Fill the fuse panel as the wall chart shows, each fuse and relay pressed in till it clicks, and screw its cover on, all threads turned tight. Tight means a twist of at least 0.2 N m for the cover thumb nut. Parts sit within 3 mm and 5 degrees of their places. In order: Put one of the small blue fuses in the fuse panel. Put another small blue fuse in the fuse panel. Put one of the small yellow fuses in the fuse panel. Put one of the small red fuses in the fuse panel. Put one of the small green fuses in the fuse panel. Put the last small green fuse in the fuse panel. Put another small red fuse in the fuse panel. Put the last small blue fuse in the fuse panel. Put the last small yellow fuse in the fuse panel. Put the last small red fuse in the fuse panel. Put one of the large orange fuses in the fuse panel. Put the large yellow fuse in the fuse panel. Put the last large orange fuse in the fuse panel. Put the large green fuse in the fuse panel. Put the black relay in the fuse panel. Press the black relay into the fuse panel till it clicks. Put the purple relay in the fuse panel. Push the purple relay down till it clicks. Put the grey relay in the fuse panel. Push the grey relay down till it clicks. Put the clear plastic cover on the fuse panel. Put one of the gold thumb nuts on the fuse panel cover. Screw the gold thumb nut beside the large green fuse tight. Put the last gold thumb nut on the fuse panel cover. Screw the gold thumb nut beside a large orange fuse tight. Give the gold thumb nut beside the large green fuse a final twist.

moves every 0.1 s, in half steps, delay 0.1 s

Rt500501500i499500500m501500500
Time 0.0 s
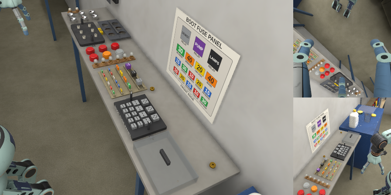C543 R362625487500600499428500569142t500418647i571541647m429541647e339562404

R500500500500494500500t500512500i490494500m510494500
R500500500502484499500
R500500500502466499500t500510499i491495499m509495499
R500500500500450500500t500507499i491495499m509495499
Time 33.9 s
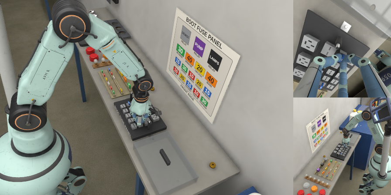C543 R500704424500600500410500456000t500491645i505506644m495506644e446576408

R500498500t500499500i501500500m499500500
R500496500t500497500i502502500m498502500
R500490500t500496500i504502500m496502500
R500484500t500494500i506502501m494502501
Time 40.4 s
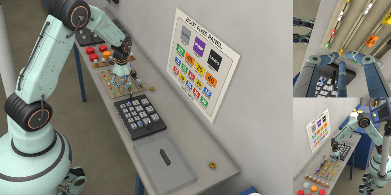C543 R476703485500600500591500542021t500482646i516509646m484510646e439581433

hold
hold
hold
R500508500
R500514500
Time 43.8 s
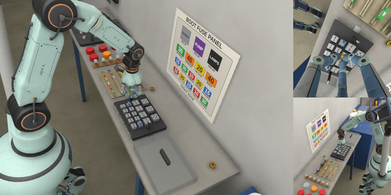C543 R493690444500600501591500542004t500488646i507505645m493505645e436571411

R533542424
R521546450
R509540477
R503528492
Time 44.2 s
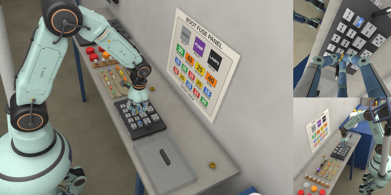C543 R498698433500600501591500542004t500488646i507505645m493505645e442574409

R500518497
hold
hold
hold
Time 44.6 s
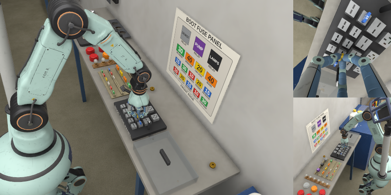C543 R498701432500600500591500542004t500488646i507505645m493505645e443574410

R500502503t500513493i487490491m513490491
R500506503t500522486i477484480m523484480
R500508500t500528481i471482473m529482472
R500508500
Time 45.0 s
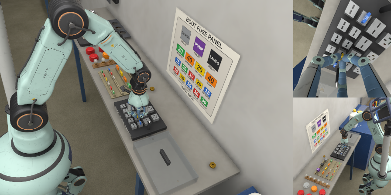C543 R498702433500600500591500542000t500489646i505504644m495504644e444575410

R500506500
R500504500m528482473
R500506500t500526482
R500510500
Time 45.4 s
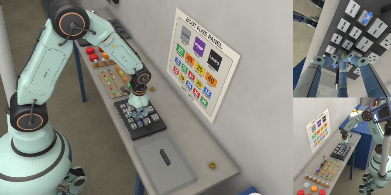C543 R498703433500600500591500542000t500489645i505505644m495505644e444575411

R500512500
R500514500
R500518500
R500518500
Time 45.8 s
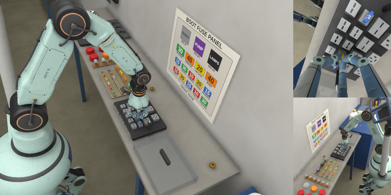C543 R498704432500600500591500542000t500490645i505505644m495505644e445576411

R500516500
R500514500
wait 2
R501508502t500513493i485490489m516489489
R501500502t500500501i499500500m501500500
R498498501t500498500i502501500m498501500
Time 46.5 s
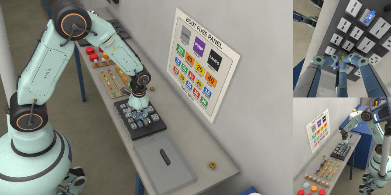C543 R498704432500600500591500542001t500489645i505505644m495505644e445576411

R498498501t500497499i503502500m497502500
R500492500t500497499i503501499m497501499
R500484500
R500482500t500500499
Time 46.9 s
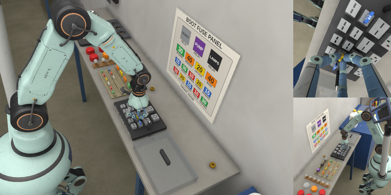C543 R498703433500600500591500542009t500486645i508507644m491507644e444575410

R500482500t500499500i504501501m496501501
R500488500t500498501i505501502m495501502
R500492500t500497502i505501502m495501502
Ri504501502
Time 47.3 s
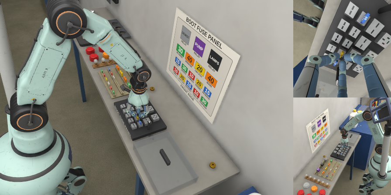C543 R498700433500600500591500542015t500484645i512508645m487508645e442574410

Rt500498501m498501501
hold
hold
Rt500505500i496497500m504497500
hold
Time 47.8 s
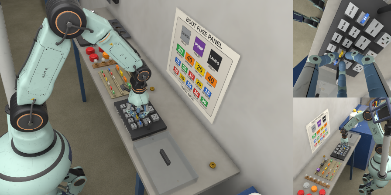C543 R498700433500600500591500542018t500483647i515509647m485509647e442574410

Rt500505500i496497500m505497500
Rt500505500i495498500m505497500
Rt500505500i495498500m505498500
Rt500505500i495497500m505497500
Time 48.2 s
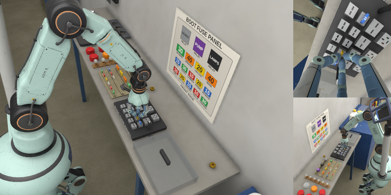C543 R498700433500600500591500542004t500490647i509505647m491505647e442574410

Rt500505500i495497500m505497500
Rt500501499i498499499m502499499
Rt500505498i494496497m506496497
R498502501i494496496m507496496
R498506501
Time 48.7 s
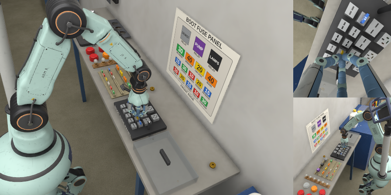C543 R498700433500600500591500542000t500492647i507504647m494504647e442574410

R500508500t500505498
R502510499
R500512500
R499516498i494497497
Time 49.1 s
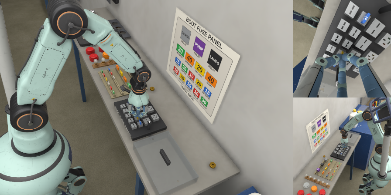C543 R498701433500600500591500542000t500493647i507503647m494503647e443574410

R497520500
R497524500
R497526500
R497528500t500519488i477488484m523488484
Rt500532475i463480463m537480463
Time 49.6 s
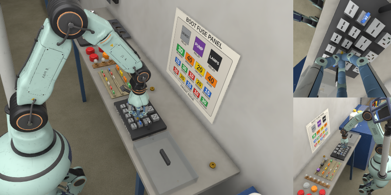C543 R498701433501600500591499542000t500492647i506502646m494502646e444575410

Rt500539466i458477449m542477449
hold
Rt500537467
R499518498t500533472i462478457m538478457
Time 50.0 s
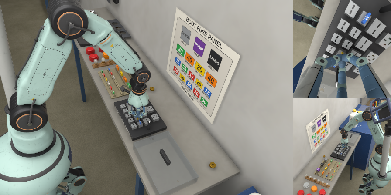C543 R498702433501600500591499542000t500494646i505502645m496502645e444575410

R499506498t500517486i477487480m523487480
R499500498t500496498i501501498m499501498
R500498500t500488501i511507502m489507502
R500494500
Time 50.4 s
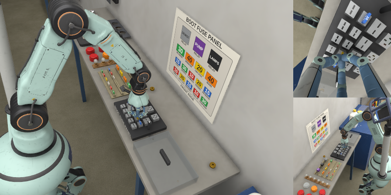C543 R498702433500600500591500542003t500489645i508504644m492504644e443575410

R500488500
R497480505
R490472516
R478472535
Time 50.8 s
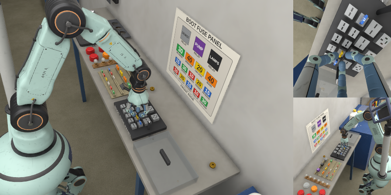C543 R497697434500600500591500542020t500482647i516509647m485509647e440573410

R462480560
R450490580
R447496585
R447500588
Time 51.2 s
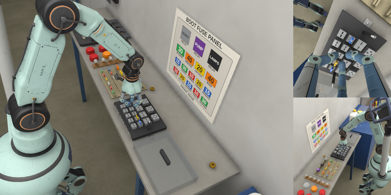C543 R487694449500600499591500542020t500482647i516509647m485509647e435572413

R447502585
R445502587
R445504590
R447510588
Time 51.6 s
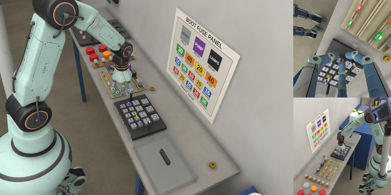C543 R475695468501600499591500542020t500482647i516509647m485509647e433573420

R445516587
R450520580
R457524569
R468528551
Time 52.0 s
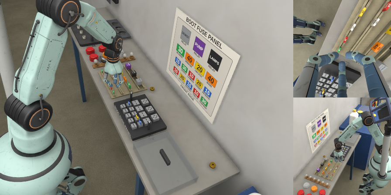C543 R464699485501600499591500542020t500482647i516509647m485509647e432577430

R481528533
R490524516
R497516505
R500510500501500502500
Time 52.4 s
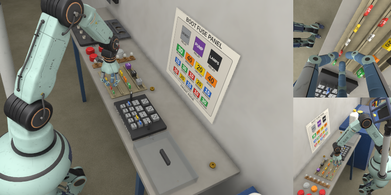C543 R461704489500600499591500542020t500482647i516509647m485509647e433579435

hold
hold
hold
R500506497
R500512494
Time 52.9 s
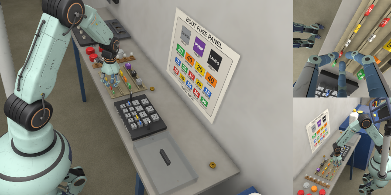C543 R461704489500600500591500542020t500482647i516509647m485509647e434580435

R500516497
R500516500
R500514500
R500510500
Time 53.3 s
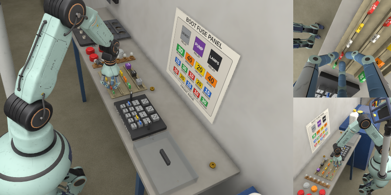C543 R461708489500600500591500542020t500482647i516509647m485509647e435581437

R500506500
hold
hold
Rt500505500i495498500m505497500
hold
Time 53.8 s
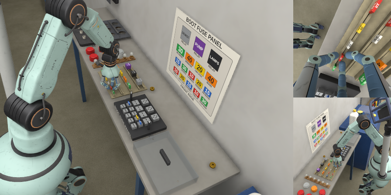C543 R461709489500600500591500542020t500482647i516509647m485509647e435581437

Rt500505500i495497500m505497500
Rt500505500i495497500m505497500
Rt500505500i495497500m505497500
Rt500502499i498498499m502498499
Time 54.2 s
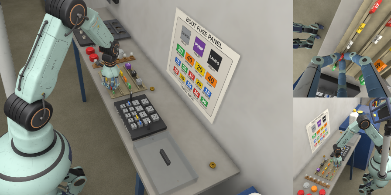C543 R461709489500600500591500542008t500488647i510506647m490506648e435581437

Rt500504497i495496496m506496496
Rt500507495i492494494m509494493
Ri494495496m507494495
R500494500t500508496m504494497
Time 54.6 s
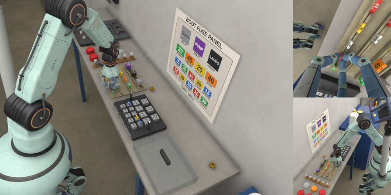C543 R461709489500600500591500542003t500488646i507505645m494505645e435581437

R500484497t500508497
R506468489i496495498
R514458477i494495497m506495497
R530456453
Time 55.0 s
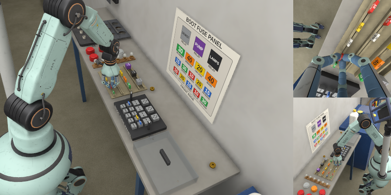C543 R462704487500600500591500542003t500488647i507505646m494505646e434578433

R546460431
R554470419
R557480414
R558490411
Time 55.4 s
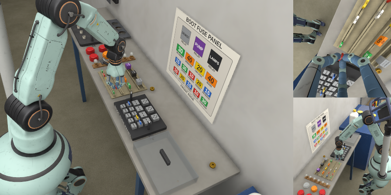C543 R472696472499600500591500542003t500488647i507505646m494505646e434573421

R558496411499500498500
R559500409
R557502414
R551508422
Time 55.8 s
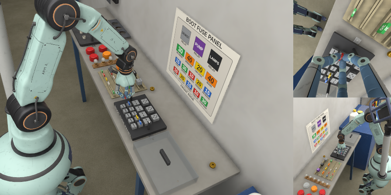C543 R485695453500600501591500542003t500488647i507505646m494505646e436572414

R545514432
R530520453
R518524474
R506520489
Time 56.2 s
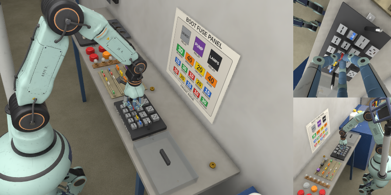C543 R494699441500600501591500542003t500488647i507505646m494505646e441574412

R500514497
hold
hold
R501500502
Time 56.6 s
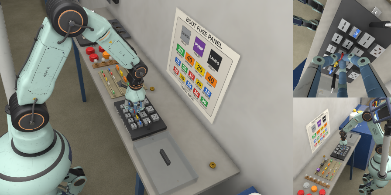C543 R494701440500600500591500542003t500488647i507505646m494505646e442574413

hold
R500500500
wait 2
R502502499
R502504499
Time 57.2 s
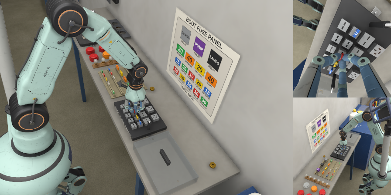C543 R494701440500600500591500542003t500488647i507505646m494505646e442575413

hold
R500502500
R500504500
hold
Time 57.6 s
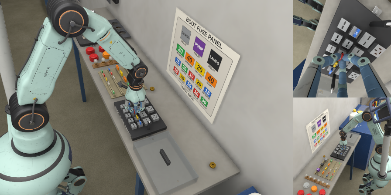C543 R494702440500600500591500542003t500488647i507505646m494505646e443575413

R500502500
hold
Rt500507497i494495496m506494496
hold
R500502500t500514493i486491490m514489489
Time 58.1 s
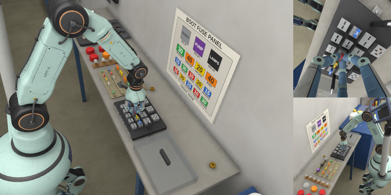C543 R494702440500600500591500542003t500488647i507505646m494505646e443575413

R500504500t500523485i476485479m524484478
R500506500t500529480i470481471m530481470
R500508500t500528481
R500510500m529481472
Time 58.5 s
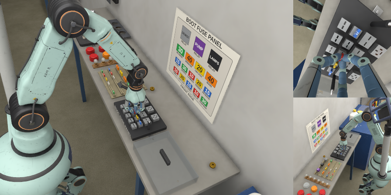C543 R494703440500600500591500542000t500489646i506505645m495505645e443575413

R500512500
R500514500
R500516500
R500518500
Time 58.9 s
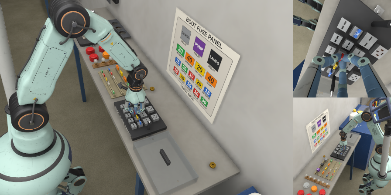C543 R494704440500600500591500542000t500490646i505505644m496505645e444576413

hold
R501514502
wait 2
R500508500t500514492i484489488m516489488
R500502500t500499500i499500500m501500500
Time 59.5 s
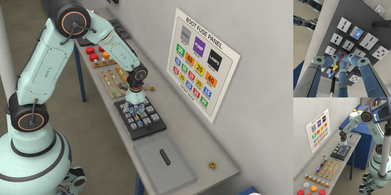C543 R494704440500600500591500542000t500490645i505505645m495505645e444576414

R500500500t500498500i502501500m498501500
R500498500t500497500i503502500m497502500
R500490500t500495500i506502500m493503500
R500484500t500493500i507502501m492502501
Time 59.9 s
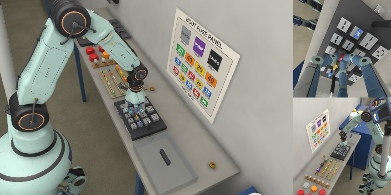C543 R494703440500600500591500542009t500485646i509507645m492508645e443575413

R500482500t500496500i506502501
R500482500t500499501i504501501m496501501
R498486501
R498492501
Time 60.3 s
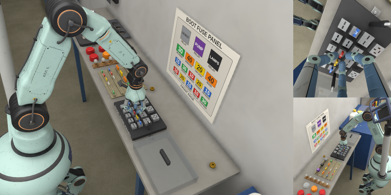C543 R494700440500600500591500542020t500482647i515509646m485509646e441574412

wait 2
Rm499500500
hold
Rt500506500i496498500m504497500
Rm504498500
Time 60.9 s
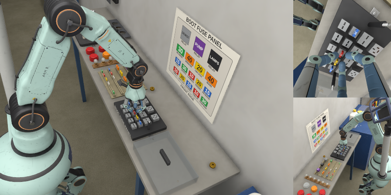C543 R494699440500600500591500542018t500483647i515509646m485509646e441574412

Rt500506500i496498500m504498500
Rt500506500i496498500m504497500
Rt500506500i496498500m504497500
Rt500506500i496497500m504497500
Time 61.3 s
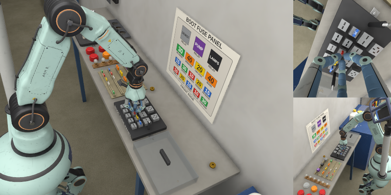C543 R494700440500600500591500542005t500492647i510506647m490506647e441574412

Ri496497500m505498500
Ri496497500m505497500
Rt500502499m503498499
R499502498t500506497i495497497m506496497
R499504498i494497496
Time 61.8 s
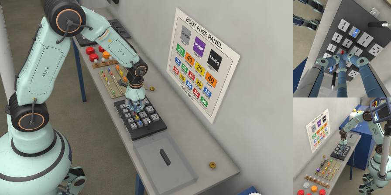C543 R494700440500600500591500542000t500493648i507504648m493504648e441574412

R500506500
R500508500
R500512500
R500514500
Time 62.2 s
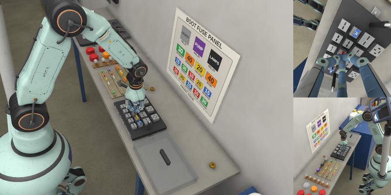C543 R494701440500600500591500542000t500494647i507504647m493504647e442574412

R498518501m505497497
R498524501
R497526500t500512493i487493492m513493492
R497526500t500527482i470483475m530483475
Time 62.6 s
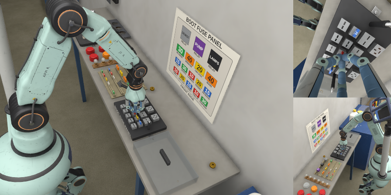C543 R494701440501600500591499542000t500494647i507504646m493503646e442575413

Rt500538468i460477454m540477454
Rt500539465i459476450m541476450
R500524500i460476451m541476451
Rt500538466i460476452
